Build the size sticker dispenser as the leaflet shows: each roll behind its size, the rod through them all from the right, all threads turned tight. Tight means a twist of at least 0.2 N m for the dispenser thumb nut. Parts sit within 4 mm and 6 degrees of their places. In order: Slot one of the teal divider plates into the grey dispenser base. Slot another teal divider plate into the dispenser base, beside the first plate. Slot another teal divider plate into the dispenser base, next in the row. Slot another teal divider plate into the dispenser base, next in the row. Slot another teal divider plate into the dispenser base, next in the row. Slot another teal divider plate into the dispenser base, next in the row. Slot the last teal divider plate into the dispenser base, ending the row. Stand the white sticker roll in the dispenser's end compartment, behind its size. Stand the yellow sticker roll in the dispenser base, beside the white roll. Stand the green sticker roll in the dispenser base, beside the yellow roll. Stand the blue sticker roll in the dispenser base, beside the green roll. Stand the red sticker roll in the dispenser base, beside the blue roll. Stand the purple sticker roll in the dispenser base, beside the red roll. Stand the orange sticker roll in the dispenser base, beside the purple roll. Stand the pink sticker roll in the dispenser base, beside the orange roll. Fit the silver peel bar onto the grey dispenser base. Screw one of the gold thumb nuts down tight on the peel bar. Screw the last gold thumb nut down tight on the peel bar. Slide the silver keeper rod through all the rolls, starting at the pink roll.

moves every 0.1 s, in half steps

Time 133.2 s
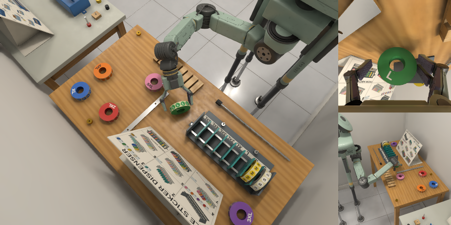C571 R503716332520572434596500528106e538701445

R500488503
R498472506
R497456510502496501500
R497446510503490505500
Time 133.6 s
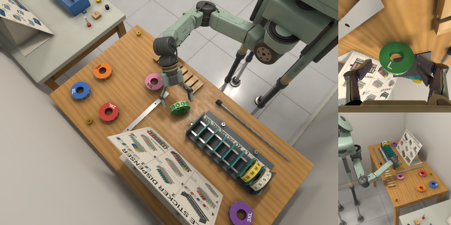C571 R503708334520573435595501531106e537697445

R499458504505480509500
R504476498508466515500
R505486494512452523500e459466455
R505488494515444528500e457464448
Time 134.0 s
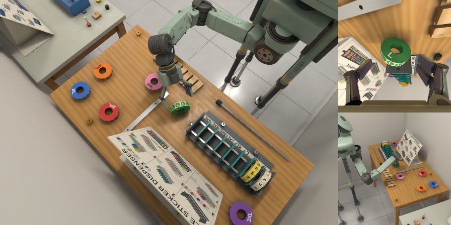C571 R503703334526579445585509553106e530689439

R506486492517440530500
R505486491518440531500
R504488493517438533500
R504486493517438530500e482430462
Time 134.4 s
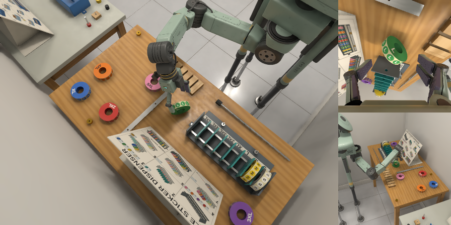C571 R505700332525593472542516589106e522679428

R504486493518438531500e491406464
R504486493517440533460e499410467
R504486493515440531460e506414471
R504486493514444527460e506432471
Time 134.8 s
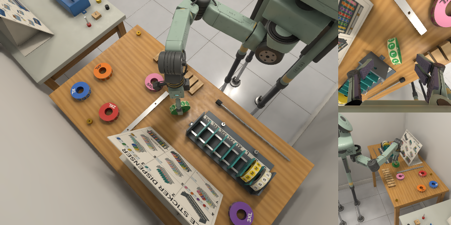C571 R505697331512599491499509600100e522660420

R502488494512456520460
R501494496510468516460
R500502497505480509462
R501508498502490504500
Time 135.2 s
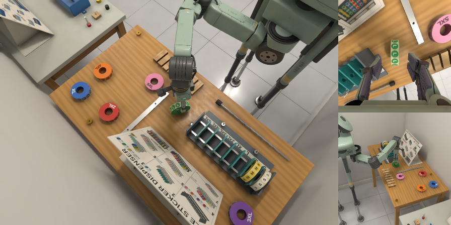C571 R506696330501600500472500596061e522654416

hold
R500502500
hold
hold
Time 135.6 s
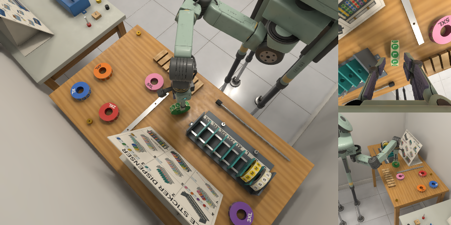C571 R506696330500600500471500596046e522654416

R502508501
R503518500
R503530500
R500536500
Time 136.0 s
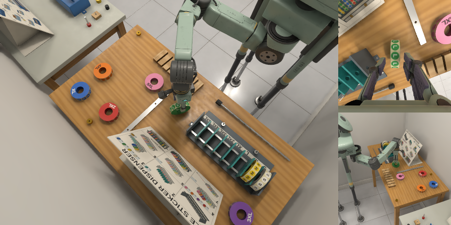C571 R506701330501600500472500596046e521656417

R500532500499500502500
R500520500
R500510500
hold
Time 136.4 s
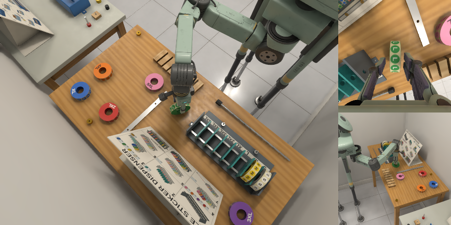C571 R506705330500600500471500596046e521659418

hold
R500500500500500500460
R500500500500500500460
R500500500500500500460
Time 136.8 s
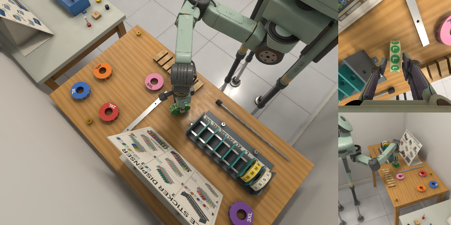C571 R506705330500600500472500596035e521659418

R500500500500500500461
hold
hold
hold
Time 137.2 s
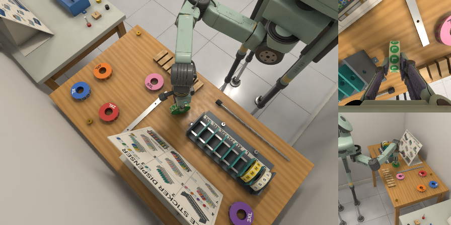C571 R506705330500600500472500596025e521659418

hold
hold
hold
R500488500
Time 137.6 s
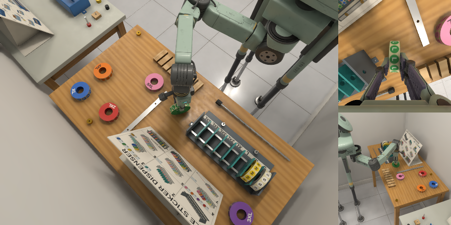C571 R506705330500600500472500596025e521659418

R501470498
R508446494500496500500
R514424486500490500500
R528416473502486501500
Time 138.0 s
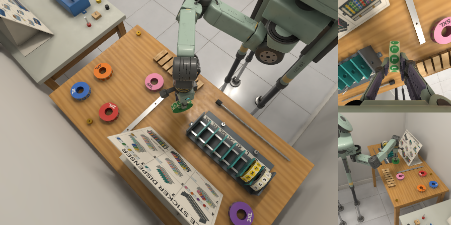C571 R508692327500600500467500594025e522653416

R539422460503484500500
R553440446500482500500
R564460436498482499500
R568480432500484500500
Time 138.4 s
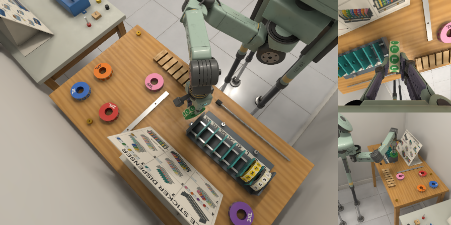C571 R521680315500600500455500589025e522645404

R572492427500484500500
R572500427498484499500
R570500429498484499500e496494424
R572500430500484500500
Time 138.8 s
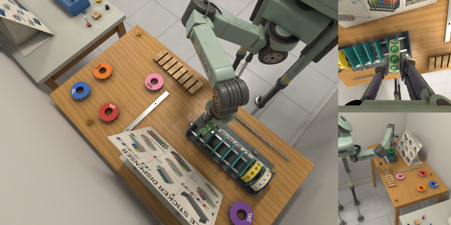C571 R537680299500600501444499583025e521641387

R573502428500484500500
R573502426498486499500
R572502427498486499500
R570500429497484500500e512512411
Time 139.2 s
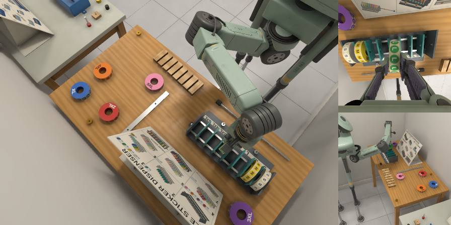C571 R551680285500600501436499577025e524639368

R568500432497486500500e510528407
R559502440500488500500
R547502453500490500500
R528506473
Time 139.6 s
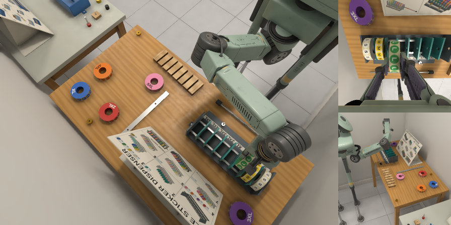C571 R564681272500600501429499570025e528642351

R512512489498498499500
R503510497498498499500
hold
hold
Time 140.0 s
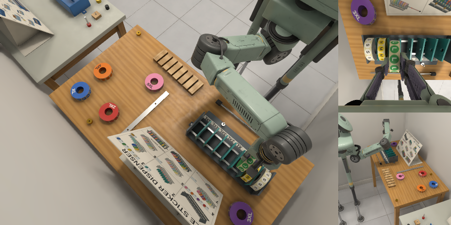C571 R566682270500600500428500569025e528643350

R497508497
R495520493
R498538493
R500552497
